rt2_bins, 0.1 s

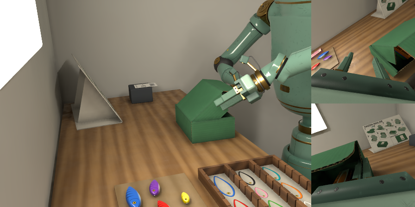R 457 -102 111, 99 -14 3, -14 -99 -8, 2. L 505 179 150, 77 -36 -53, -62 -64 -46, 58. Base. Camera 939 1110 466, -22 -93 -28, -97 25 -7

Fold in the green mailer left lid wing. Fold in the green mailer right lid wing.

0 128 128 128 128 128 128 255 128 127 138 145 138 115 115 128 128 128
